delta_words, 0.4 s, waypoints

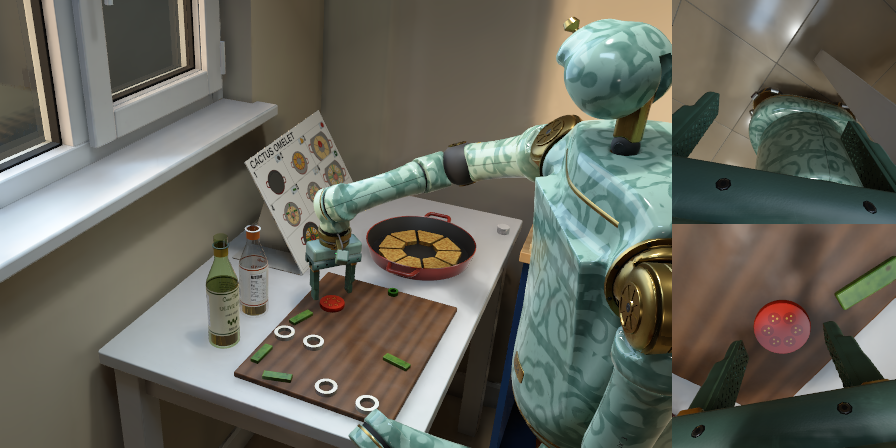R 24 848 1320, 0 100 1, -91 0 -40, 68. L 92 953 764, 0 100 0, 4 0 100, 110. Base. Camera 1662, 2 46 89, 100 -4 0

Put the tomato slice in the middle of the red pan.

R right 2 down 26 near 1 tipaway 0 L right 0 B500500500
